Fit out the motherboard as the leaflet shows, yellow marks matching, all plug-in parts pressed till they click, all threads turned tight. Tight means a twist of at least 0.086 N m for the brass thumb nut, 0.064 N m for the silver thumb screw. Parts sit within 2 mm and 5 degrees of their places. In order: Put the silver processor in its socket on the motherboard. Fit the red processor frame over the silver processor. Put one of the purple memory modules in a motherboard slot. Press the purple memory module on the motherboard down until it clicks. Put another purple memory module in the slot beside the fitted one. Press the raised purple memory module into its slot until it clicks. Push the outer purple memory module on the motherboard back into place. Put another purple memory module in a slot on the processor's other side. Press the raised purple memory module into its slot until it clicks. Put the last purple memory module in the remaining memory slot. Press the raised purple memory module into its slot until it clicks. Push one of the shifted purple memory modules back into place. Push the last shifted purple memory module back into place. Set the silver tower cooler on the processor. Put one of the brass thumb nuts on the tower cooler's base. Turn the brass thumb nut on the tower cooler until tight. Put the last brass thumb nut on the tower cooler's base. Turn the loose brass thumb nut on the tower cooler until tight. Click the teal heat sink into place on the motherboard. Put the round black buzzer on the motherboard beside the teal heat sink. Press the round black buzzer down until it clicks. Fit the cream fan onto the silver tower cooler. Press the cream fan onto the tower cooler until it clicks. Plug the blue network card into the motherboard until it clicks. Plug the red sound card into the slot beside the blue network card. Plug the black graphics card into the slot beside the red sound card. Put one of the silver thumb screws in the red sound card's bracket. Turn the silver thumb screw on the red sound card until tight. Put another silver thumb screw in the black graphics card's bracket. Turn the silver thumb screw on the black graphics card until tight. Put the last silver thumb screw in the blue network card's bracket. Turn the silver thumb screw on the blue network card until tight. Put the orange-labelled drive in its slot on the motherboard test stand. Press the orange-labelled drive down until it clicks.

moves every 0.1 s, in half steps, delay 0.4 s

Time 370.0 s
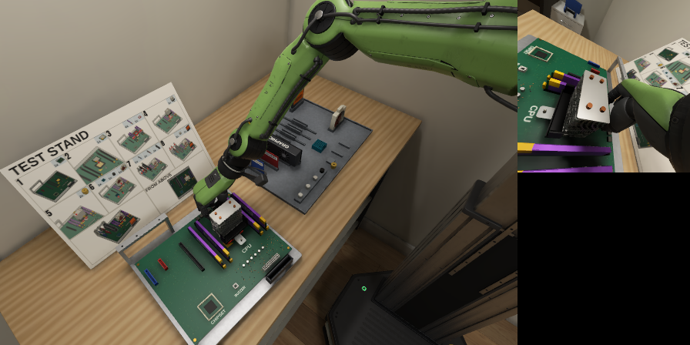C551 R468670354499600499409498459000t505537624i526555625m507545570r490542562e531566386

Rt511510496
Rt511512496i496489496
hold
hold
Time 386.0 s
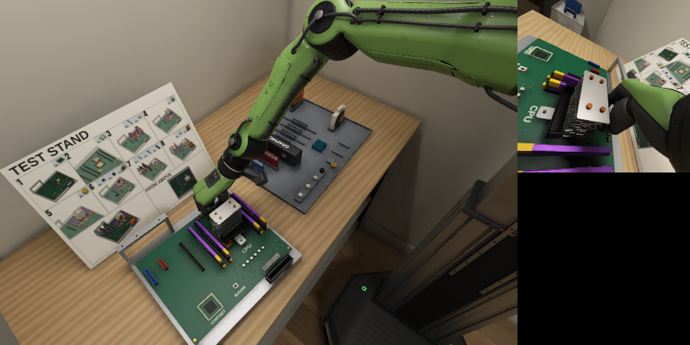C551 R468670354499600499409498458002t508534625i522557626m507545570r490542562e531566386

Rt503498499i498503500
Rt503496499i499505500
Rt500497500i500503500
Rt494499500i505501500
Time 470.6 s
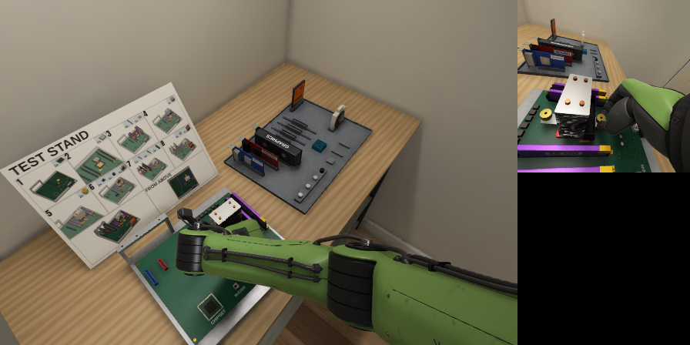C551 R486670335489596527590498543004t513533625i516560625m506545570r490541563e531597284

Rt487505500i512495500
Rt489507500i510494500
Rt497508500i503493499
Rt505511499i497490498
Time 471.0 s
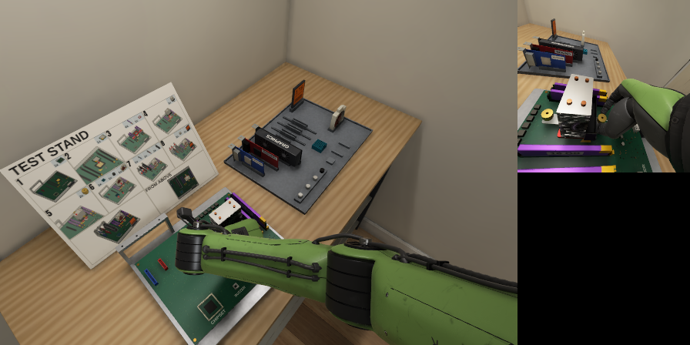C551 R486670335489596527590498543011t513530624i518566625m506545570r490541563e531597284

Rt511512499i494487497
Rt511507500i495491498
Rt511507499
Rt511507499i496492497
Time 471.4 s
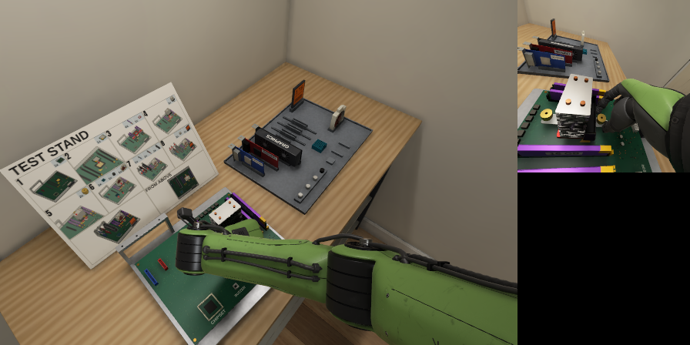C551 R486670335489596527590498543000t502537625i528559625m506545570r490541563e531597284

Rt511508498i496491496
Rt511509497i495491495
Rt512510497i495491496
Rt512511496i496490496
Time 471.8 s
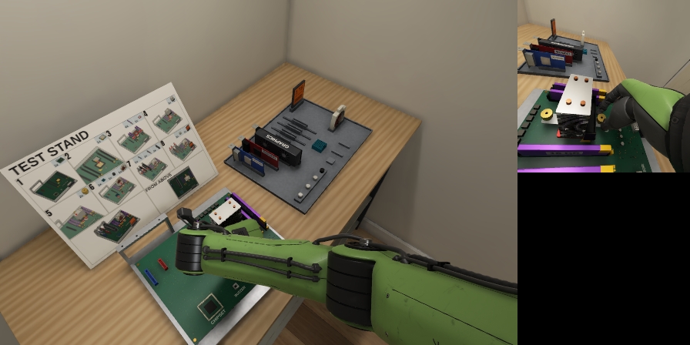C551 R486670335489596527590498543000t505538625i525558626m506545570r490541563e531597284

Rt511512496i497489496
hold
Rt505500499i498502500
Rt504497499i499505500
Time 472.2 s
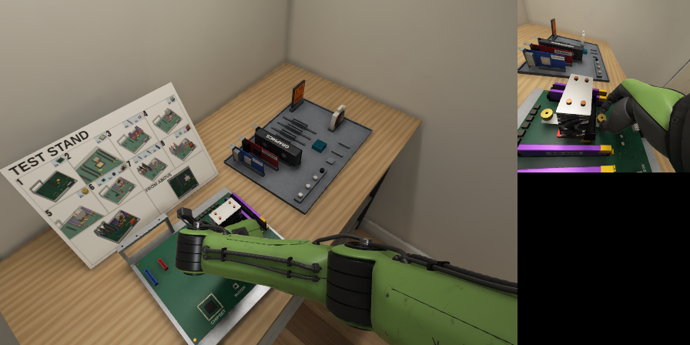C551 R486670335489596527590498543002t509535625i520560626m506545570r490541563e531597284

Rt503496499i499506500
Rt500497500i502504500
Rt493500500i507501500
Rt488504500i511497500
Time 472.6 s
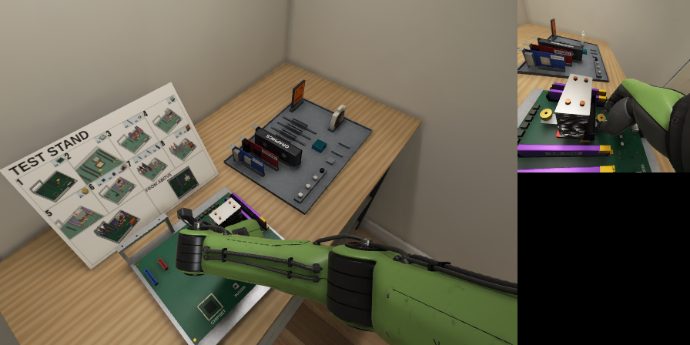C551 R486670335489596527590498543006t513532625i516561625m506545570r490541563e531597284

Rt487507500i511494500
Rt493508500i506493500
Rt502509500i499491499
Rt509512499i494488497
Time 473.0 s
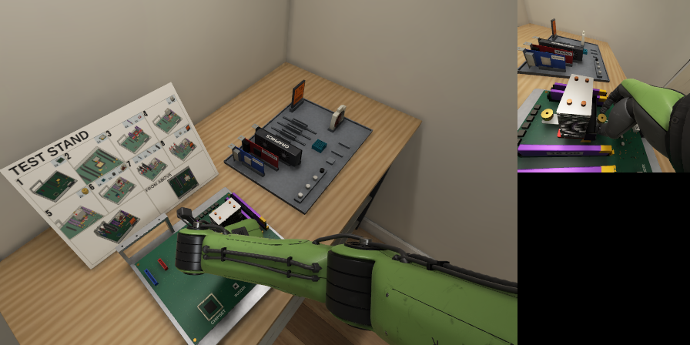C551 R486670335489595527590498543011t513529624i518566625m506545570r490541563e531597284

Rt511511498i494487496
Rt511507499i496492497
hold
Rt512506499i496492497
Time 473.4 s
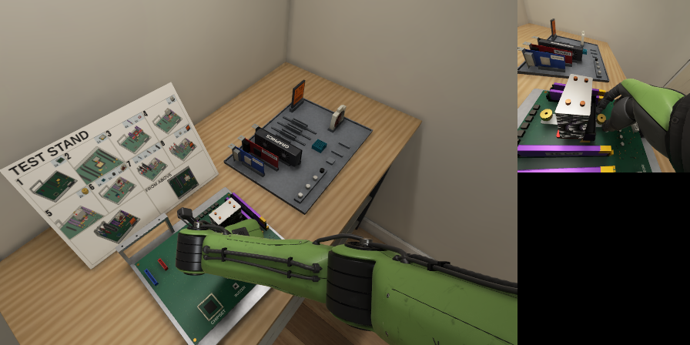C551 R486670335489596527590498543000t503539625i527557625m506545570r490541563e531597284

Rt512508498i495491496
Rt512509497i495491496
Rt512510497i496490496
Rt511512496i496489496
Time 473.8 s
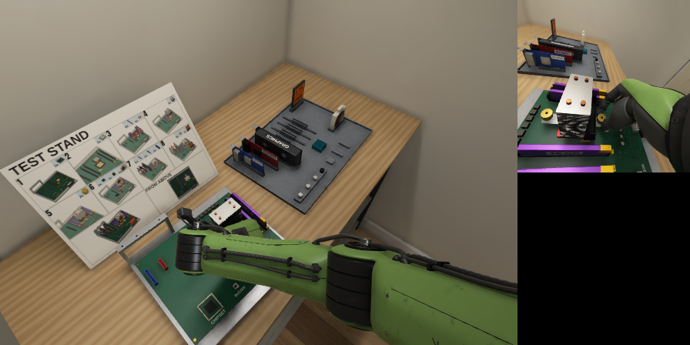C551 R486670335489596527590498543000t505539625i525558626m506545570r490541563e531597284

Rt510513496
Rt510514495
Rt505499499i499504500
Rt503496499i499506500
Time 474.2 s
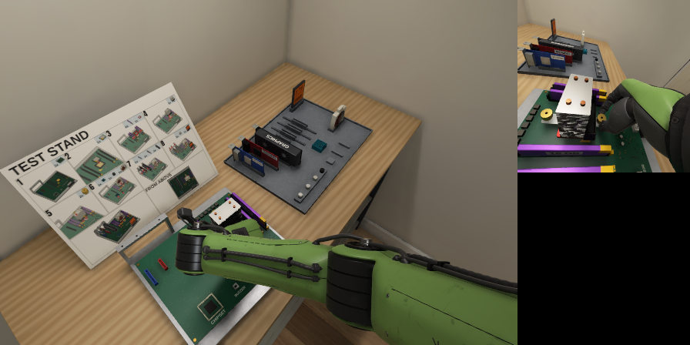C551 R486670335489596527590498543002t509535625i520560626m506545570r490541563e531597284

Rt501496500i500506500
Rt496498500i505503500
Rt490502500i510499500
Rt487506500i512495500
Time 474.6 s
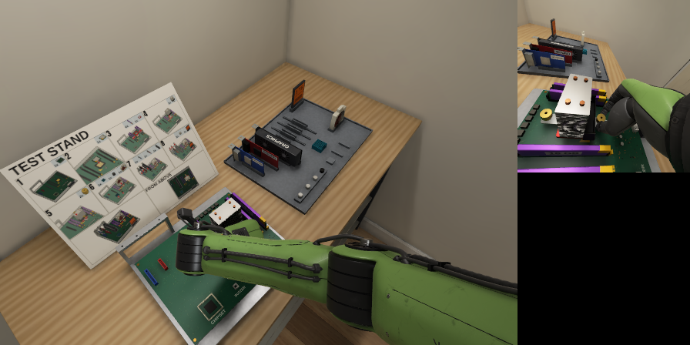C551 R486670335489596527590498543006t514532625i515562625m506545570r490541563e531597284

Rt491508500i509493500
Rt498509500i502492500
Rt507511499i496489498
Rt510512498i493487496
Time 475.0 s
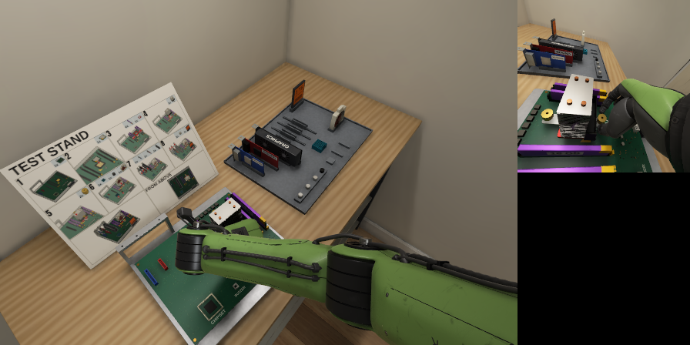C551 R486670335489595527590498543009t508531625i523565625m506545570r490541563e531597284

Rt511507499i495492497
Rt511506499
hold
Rt512508498i496492496
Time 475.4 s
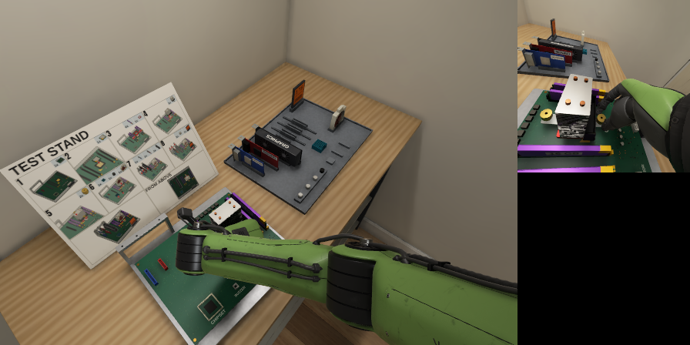C551 R486670335489596527590498543000t503539625i527557625m506545570r490541563e531597284

Rt512509497i495491496
Rt512510497i495491496
Rt512511496i496490496
Ri497489496
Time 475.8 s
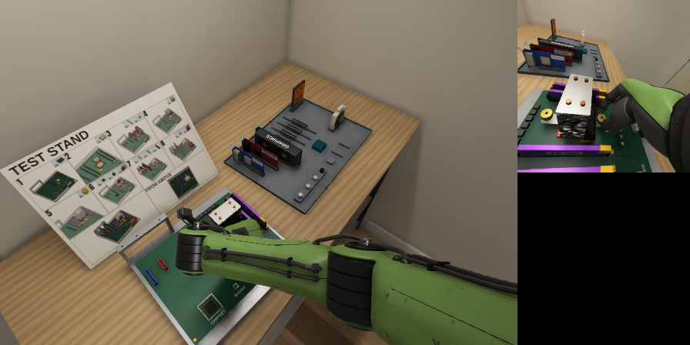C551 R486670335489596527590498543000t505538625i525558626m506545570r490541563e531597284

hold
Rt504500500i498502501
Rt504497500i499505501
Rt503496500i499506500
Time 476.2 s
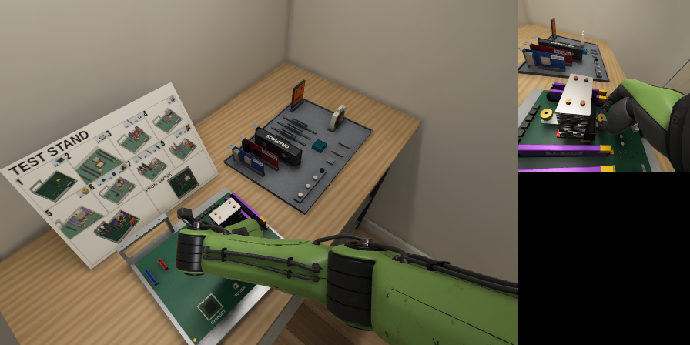C551 R486670335489596527590498543003t510534625i518560625m506545570r490541563e531597284

Rt499497500i503504500
Rt491500500i508501500
Rt487504500i512496500
Rt488507500i511493500
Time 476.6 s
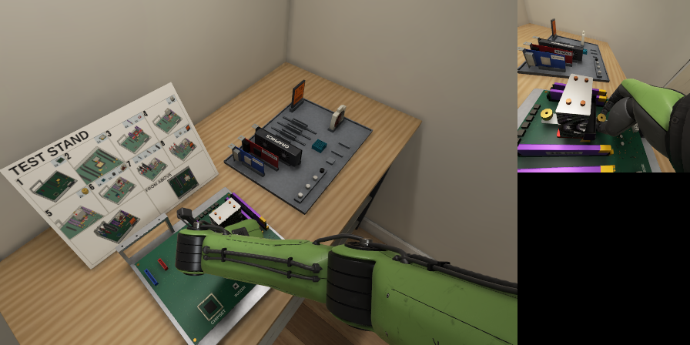C551 R486670335489595527590498543008t515531625i515563626m506545570r490541563e531597284

Rt496508499i505493499
Rt504511499i498491498
Rt510512498i494487496
Rt512508499i495490497
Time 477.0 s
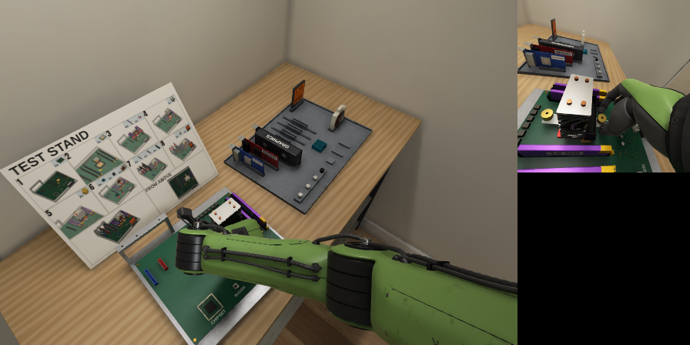C551 R486670335489595527590498543008t504532625i526563626m506545570r490541563e531597284

hold
Ri496492497
Rt511507499i495492497
Rt511508497i494491496
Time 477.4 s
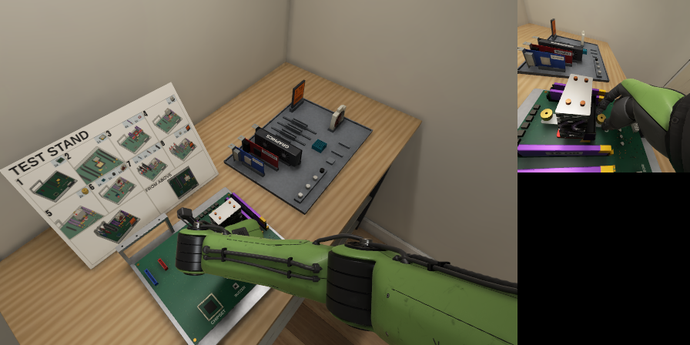C551 R486670335489596527590498543000t504539625i526557625m506545570r490541563e531597284

Rt512509497i495491496
Rt512511496i496490496
Rt511512496i497489496
Rt510513496
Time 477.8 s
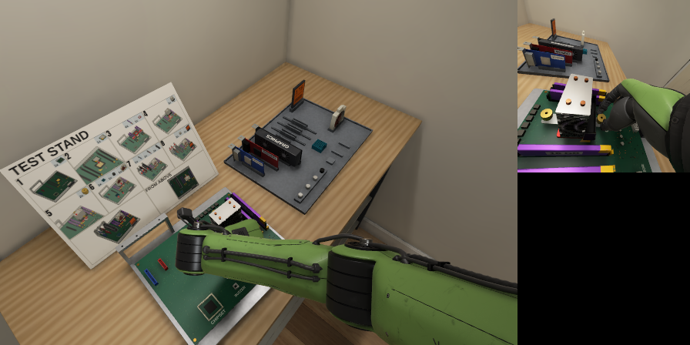C551 R486670335489596527590498543000t506537625i523558626m506545570r490541563e531597284

Rt506500500i498502500
Rt504498499i499504500
Rt503496499i499506500
Rt500497500i501504500
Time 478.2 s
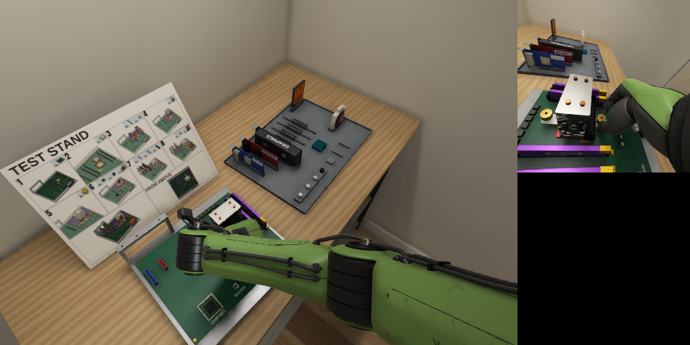C551 R486670335489596527590498543004t510534625i518560625m506545570r490541563e531597284

Rt494499500i506502500
Rt489503500i511498500
Rt487507500i511494500
Rt492508500i507493500
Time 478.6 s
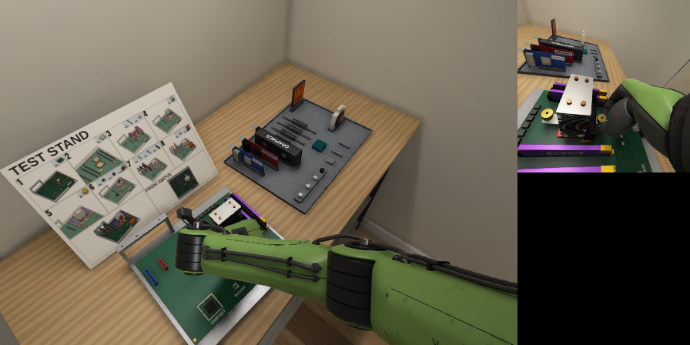C551 R486670335489596527590498543009t515530624i515565625m506545570r490541563e531597284

Rt500509500i500492499
Rt508511499i495489498
Rt511512498i494487496
Rt511507499i496492497
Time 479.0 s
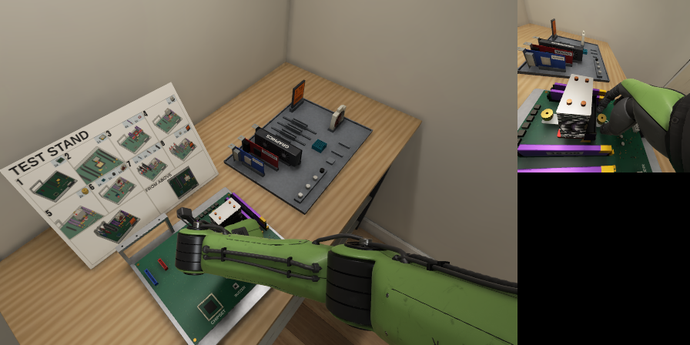C551 R486670335489595527590498543005t502533625i528562626m506545570r490541563e531597284

Rt511506499i496492497
hold
Rt512508498i496491497
Rt512509497i495491496
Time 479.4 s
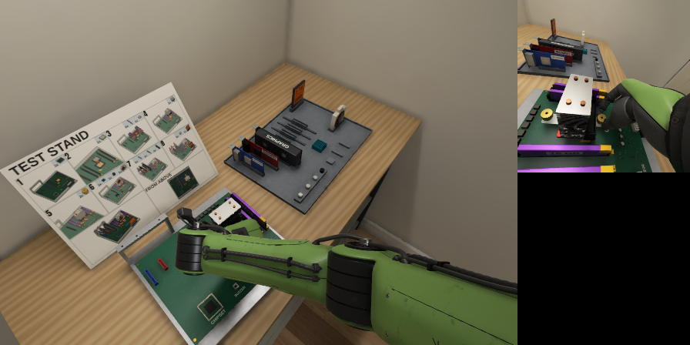C551 R486670335489596527590498543000t504540625i526557626m506545570r490541563e531597284

hold
Rt512511496i496490496
Ri497489496
Rt510513496
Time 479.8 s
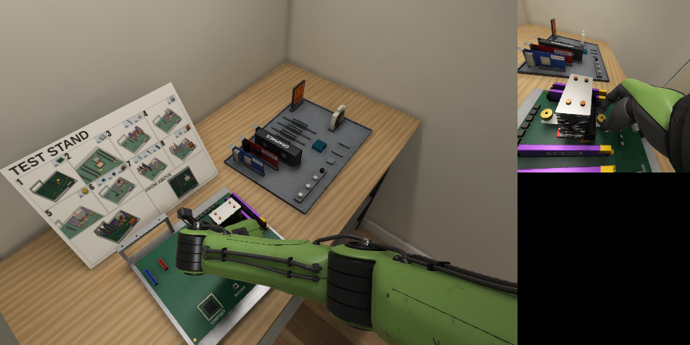C551 R486670335489596527590498543000t506537625i523559626m506545570r490541563e531597284

Rt505499500i498503500
Rt503496500i499506500
hold
Rt497498500i504503500
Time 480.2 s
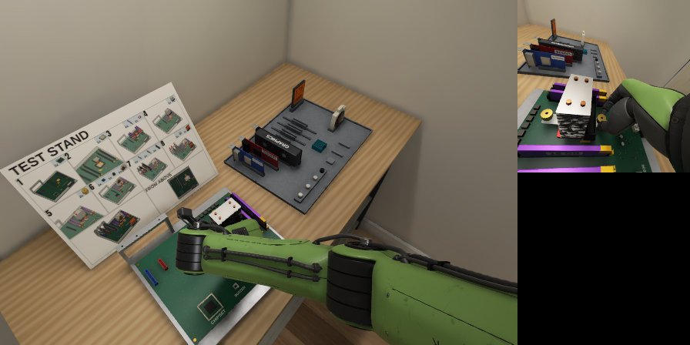C551 R486670335489596527590498543004t512533625i517560625m506545570r490541563e531597284

Rt490501500i509499500
Rt487505500i512495500
Rt489507499i510494500
Rt497508499i503493499
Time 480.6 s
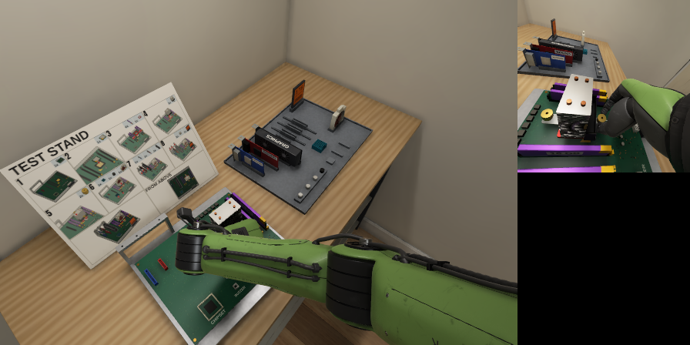C551 R486670335489596527590498543010t515530625i515565625m506545570r490541563e531597284

Rt505510499i497490498
Rt510512499i494487497
Rt511507500i495491498
hold
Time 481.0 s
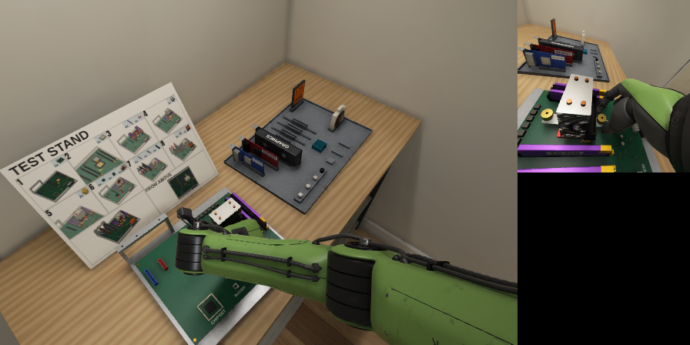C551 R486670335489596527590498543003t501535625i529561626m506545570r490541563e531597284

Rt511507499i496492497
Rt512507498i496491496
Ri495491496
Rt513508497i495491496
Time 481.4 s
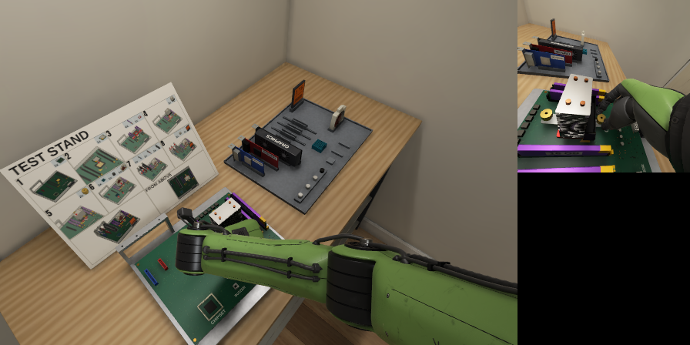C551 R486670335489596527590498543000t504539625i526557626m506545570r490541563e531597284

Ri495490496
Rt513511497
Rt512512496i498489496
Rt508498500i498502500
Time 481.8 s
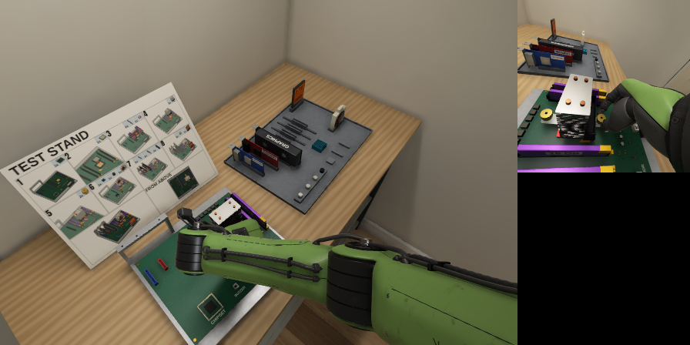C551 R486670335489596527590498543000t506537625i522559626m506545570r490541563e531597284

Rt507496500i498505500
Rt506495500i499506500
Rt500497500i502504500
Rt493499500i507501500
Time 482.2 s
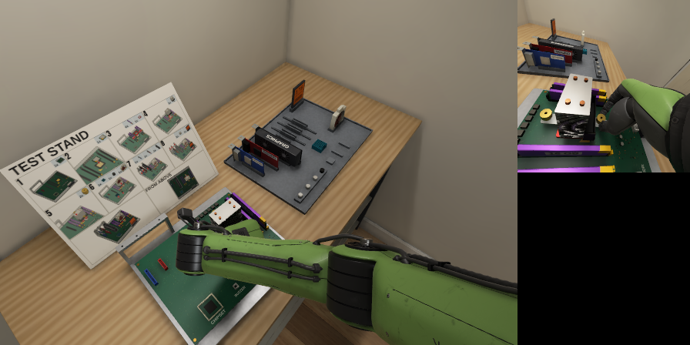C551 R486670335489596527590498543003t509535625i516560626m506545570r490541563e531597284

Rt488503500i511497500
Rt488507500i512494500
Rt493508500i506493500
Rt502510499i499491498
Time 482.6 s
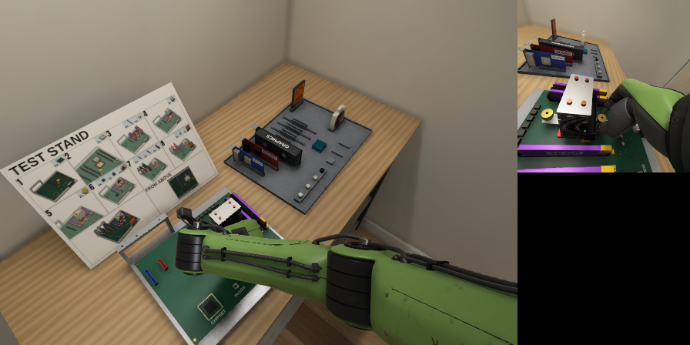C551 R486670335489596527590498543011t514530625i517566626m506545570r490541563e531597284

Rt509512499i494488497
Rt511512498i494487496
Rt511506500i496492498
Rt511506499i496492497
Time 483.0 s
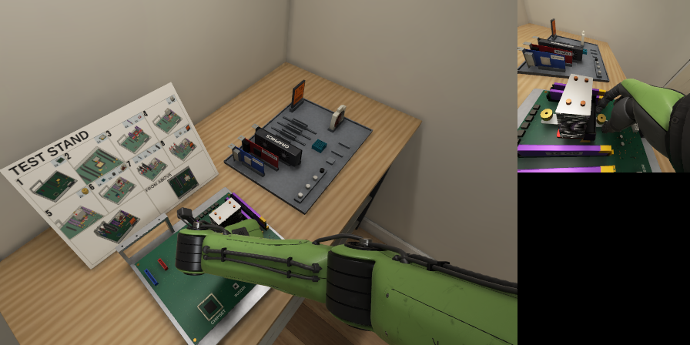C551 R486670335489596527590498543001t501536625i529560626m506545570r490541563e531597284

Rt512506498i496492496
Rt512507498i495491496
Rt513508497i495491496
hold
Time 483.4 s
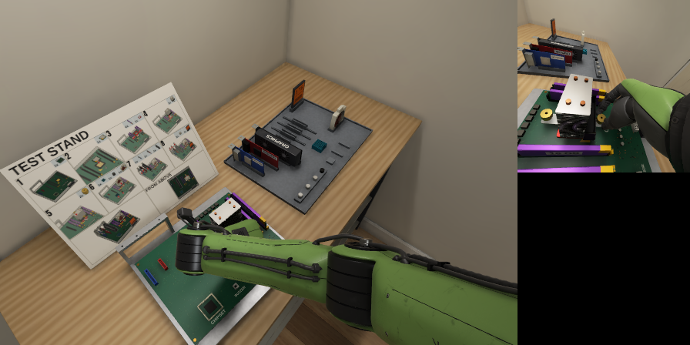C551 R486670335489596527590498543000t504540625i525557626m506545570r490541563e531597284

Rt514510497i497490496
Ri497489496
hold
Rt509507498i500493498
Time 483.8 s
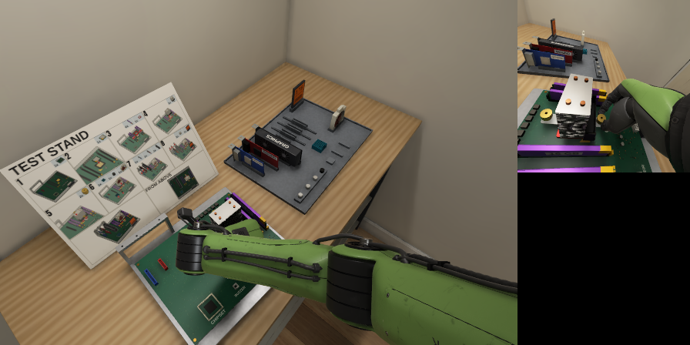C551 R486670335489596527590498543000t505538624i520559626m506545570r490541563e531597284

Rt508500500i500501500
Rt508494500i499507500
hold
Rt503497500
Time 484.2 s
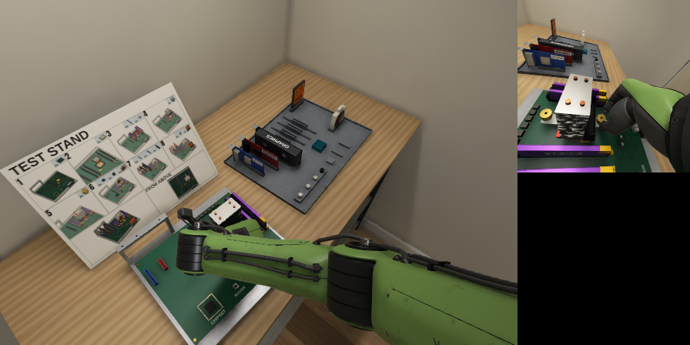C551 R486670335489596527590498543002t508535624i516560625m506545570r490541563e531597284

Ri501501500
hold
Ri499500500
Rt500499500i499500500m500500502r500500501
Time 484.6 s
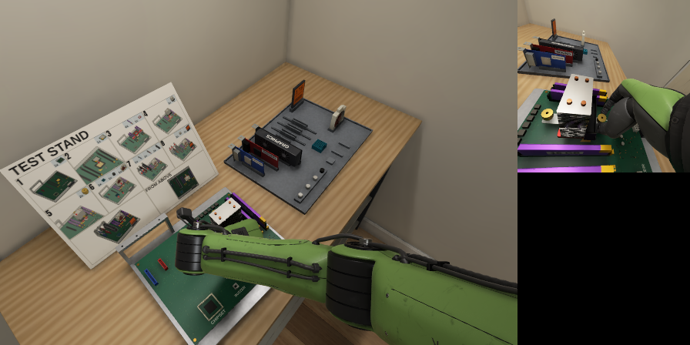C551 R486670335489596527590498543010t515530624i515566625m506545570r490541563e531597284

Ri499499500m500499504r500499503
Ri500499500r500499503
Rt500505500i500495500
hold
Rt500505500i500495500
Rt500500499
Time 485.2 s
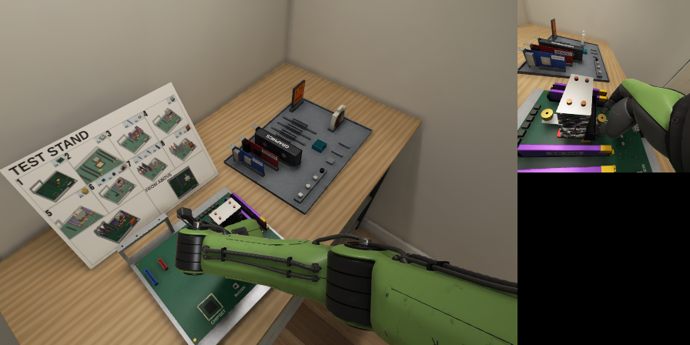C551 R486670335489596527590498543011t515529624i515566625m506544573r490541565e531597284

Rt501505498i501495498
Rt501510497i502490497m500500497r500500497
Rt501514496i502487496
Rm500500497r500500497
Rt502513496m500500497r500500497
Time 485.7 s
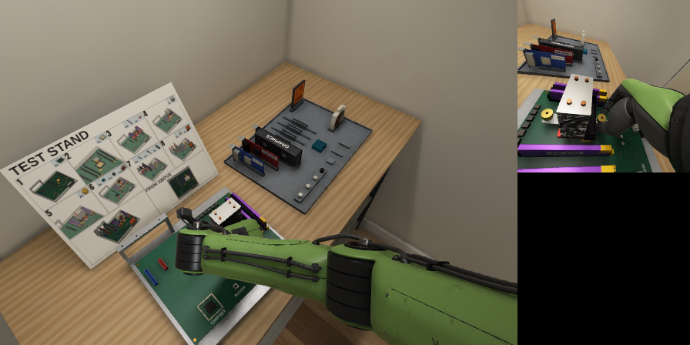C551 R486670335489596527590498543006t515532624i515562626m506544574r490540566e531597284

Rm500500497
Rm500500497r500500497
hold
Rm500500497r500501497
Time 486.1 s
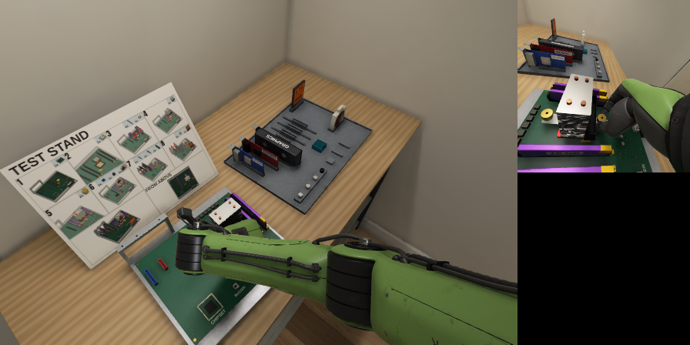C551 R486670335489596527590498543004t515533624i515561625m506544571r490540562e531597284

hold
hold
Ri502488496m500500497r500501498
hold
hold
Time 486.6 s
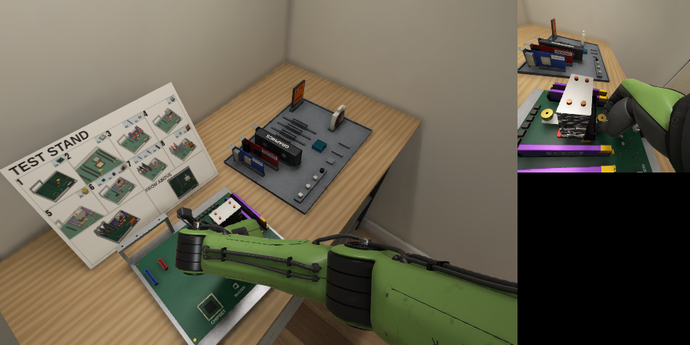C551 R486670335489596527590498543004t515533624i515561625m506544567r490541559e531597284

hold
hold
hold
hold
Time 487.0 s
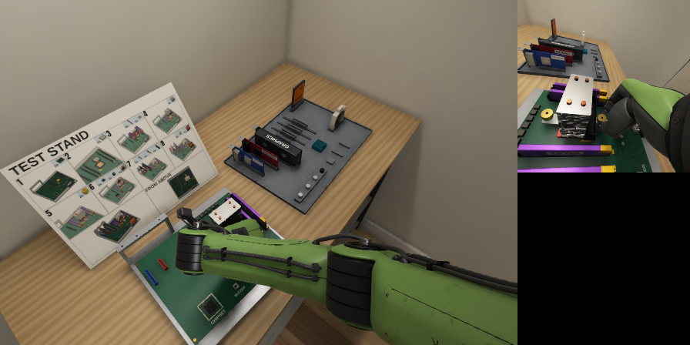C551 R486670335489595527590498543004t515533624i516561625m507544563r490542556e531597284

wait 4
R502500498
hold
hold
Ri502487496
Rt500502499i500499499m500500502r500500501
Rt500495500i500505500m500500503r500499502
Rt497496500i503504500r500499503
Rt492499500i507501500m500500502
Rt488504500i511497500m500500502r500500502
Rt489506500i510494500r500500502
Rt495507500i505493500m500500502
Rt503510499i498491498
